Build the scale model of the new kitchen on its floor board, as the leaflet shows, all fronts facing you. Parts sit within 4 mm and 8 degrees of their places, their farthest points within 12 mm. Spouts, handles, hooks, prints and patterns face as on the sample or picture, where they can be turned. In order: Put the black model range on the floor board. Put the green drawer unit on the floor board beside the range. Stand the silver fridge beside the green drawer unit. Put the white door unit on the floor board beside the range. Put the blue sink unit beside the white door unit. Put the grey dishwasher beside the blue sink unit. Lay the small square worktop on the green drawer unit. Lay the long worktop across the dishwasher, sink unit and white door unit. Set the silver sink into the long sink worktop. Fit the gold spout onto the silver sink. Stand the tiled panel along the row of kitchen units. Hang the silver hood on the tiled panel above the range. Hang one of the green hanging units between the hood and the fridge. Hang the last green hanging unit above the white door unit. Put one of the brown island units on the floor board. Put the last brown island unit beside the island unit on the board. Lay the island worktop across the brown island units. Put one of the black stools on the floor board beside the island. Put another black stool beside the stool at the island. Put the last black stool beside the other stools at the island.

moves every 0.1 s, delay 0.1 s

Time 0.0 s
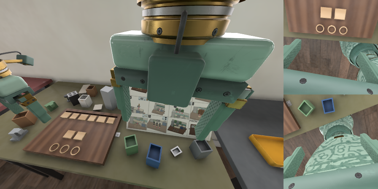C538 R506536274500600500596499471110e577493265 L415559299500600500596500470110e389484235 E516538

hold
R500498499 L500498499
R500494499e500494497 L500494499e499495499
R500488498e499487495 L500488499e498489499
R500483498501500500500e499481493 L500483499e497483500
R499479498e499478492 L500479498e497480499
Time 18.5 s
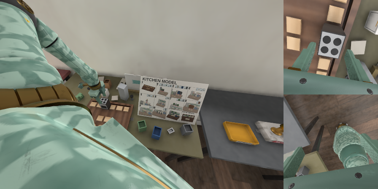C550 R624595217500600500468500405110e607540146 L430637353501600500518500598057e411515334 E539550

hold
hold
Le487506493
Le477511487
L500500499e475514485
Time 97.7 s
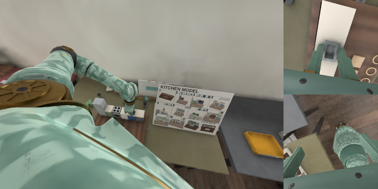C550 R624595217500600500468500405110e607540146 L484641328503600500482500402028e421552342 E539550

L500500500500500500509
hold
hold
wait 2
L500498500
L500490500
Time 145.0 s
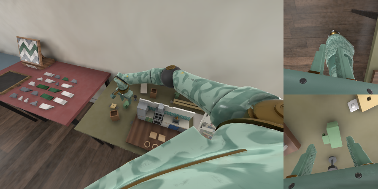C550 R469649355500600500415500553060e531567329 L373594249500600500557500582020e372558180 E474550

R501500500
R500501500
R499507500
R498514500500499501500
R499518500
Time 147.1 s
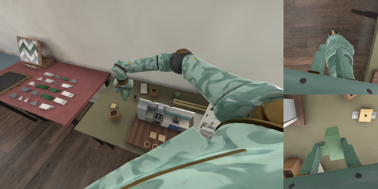C550 R474619352499600501401499485039e544545336 L373594249500600500557500582020e372558180 E474550

R534451481499457499500
R544465476499457499500
R551480472499459499500
R557491469500460499500
R557499469499464499500
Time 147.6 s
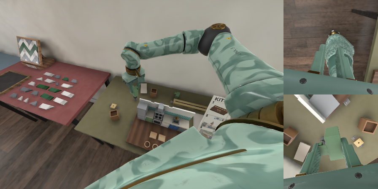C550 R494603341499600501433500426039e569532335 L373594249500600500557500582020e372558180 E474550

R552503472499471499500
R542507477499480499500
R526517486500488499500
R513527493500494500500
R505527498e498509501
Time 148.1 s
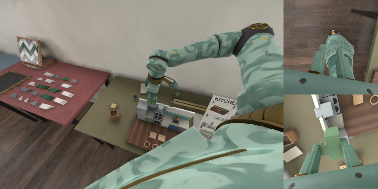C550 R515608330500600501467500406039e585534329 L373594249500600500557500582020e372558180 E474550

R501521499e496506502
R500511499500500500500e498506501
Re499503500
hold
hold
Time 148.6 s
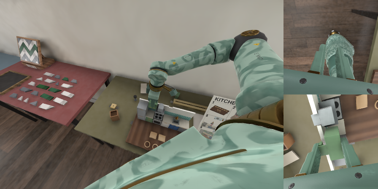C550 R516616329500600500468500405039e584536330 L373594249500600500557500582020e372559180 E474550

R498502503
R497504506501499500500
R498506504
R500508501
R500509500
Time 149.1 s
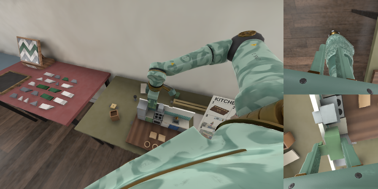C550 R515619331500600501469501405039e583538330 L373594249500600500557500582020e372559180 E474550

R500509500
R499508500
R499508499
R500508499
R500506500
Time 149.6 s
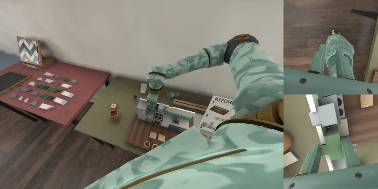C550 R515623330500600501469501405039e582540331 L373594249500600500557500582020e372558180 E474550

R500503500501500500500
R500501500
hold
hold
R500500500
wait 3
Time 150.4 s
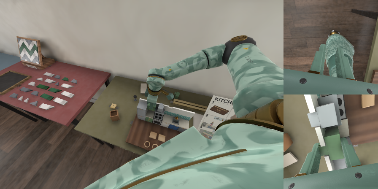C550 R515624331500600502469502405039e582540331 L373594249500600500557500582020e372559180 E474550

R500500500500500500510
R500500500500500500509
hold
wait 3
R501497500
R501489500
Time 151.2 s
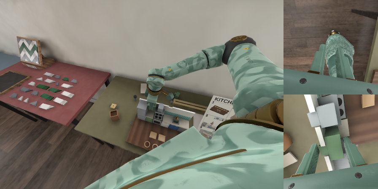C550 R515624331500600502469502405048e582540331 L373594249500600500557500582020e372558180 E474550

R501480500
R501473501500499501500
R507473505499497500500
R517483514500494500500
R529496523500489500500
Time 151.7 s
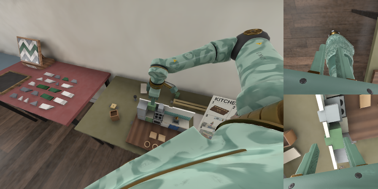C550 R518612334499600502473501404048e588535328 L373594249500600500557500582020e372559180 E474550

R540505532500483500500
R547509538499478499512
R550511540500474499500
R549513539500471499500
R549516539500469499500
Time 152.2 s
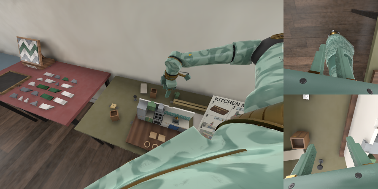C550 R542617353499600501514501401060e602536319 L373594249500600500557500582020e372559180 E474550

R548518539500468499500
R547521538500469499500
R546526536500470499500
R542533534500471499500
R537540530501473500500
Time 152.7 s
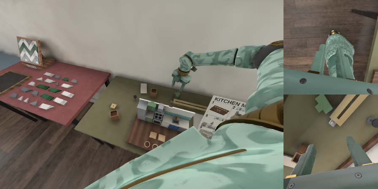C550 R567630372500600499564500424060e602540319 L373594249500600500557500582020e372559180 E474550

R527545523501478500500
R518544515501483499500
R508534507501489499500
R502521502501494500500
R499509500
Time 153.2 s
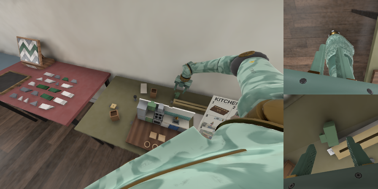C550 R575649379500600500583500443060e594551323 L373594249500600500557500582020e372559180 E474550

R499503500
hold
hold
hold
R499506501
R498513502
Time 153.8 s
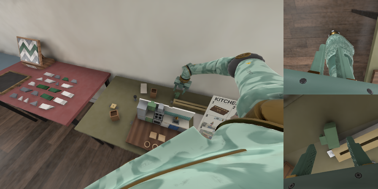C550 R575651380500600500583500444060e593552324 L373594249500600500557500582020e372559180 E474550

R498519501
R499520501
R500516500
R500510500501499500472
R501505500
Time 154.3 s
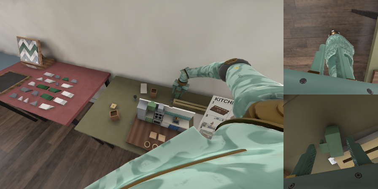C550 R574659380500600500583500444049e588558325 L373594249500600500557500582020e372559180 E474550

R500502500500500499500
hold
R500499499500500500500
R500492499500500500492
R500481500
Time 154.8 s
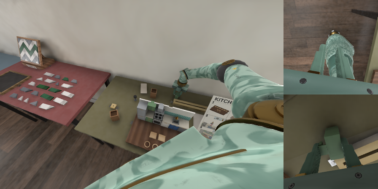C550 R574659380500600500583500444039e588557325 L373594249500600500557500582020e372559180 E474550

R496470497500502500500
R488463493500504500500
R474460485500509500500
R461460477499514500500
R453461472499518500500
